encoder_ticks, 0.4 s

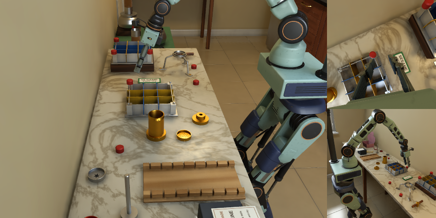R joints 25 37 15 99 -16 25 7, 624 -139 128, 35 -5 -93, -15 -99 0, 50. Torso joints 387. Base. Camera 611 1157 704, -6 -85 -53, -100 7 1
2335,2468,2217,3174,1868,2332,2125,50,387,0,0,2048

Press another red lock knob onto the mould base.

2502,2407,2275,3299,1897,2286,1998,50,387,0,0,2048
